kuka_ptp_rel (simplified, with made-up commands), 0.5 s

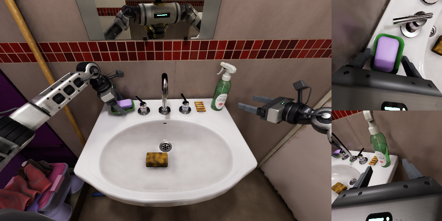R joints 40 41 -36 85 -87 38 -42, 612 -170 949, 64 70 -34, 74 -67 0, 84. L joints 42 51 -29 77 -109 83 -47, 534 372 866, 27 -26 -93, -81 -59 -7, 89. Torso joints 397. Base. Head 17 42. Camera 120 24 1277, 71 22 -67, 29 -96 0

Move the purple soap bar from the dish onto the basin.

L: PTP_REL {A1 2.94, A2 -1.83, A3 -0.04, A4 -3.73, A5 1.71, A6 1.97, A7 -1.58}
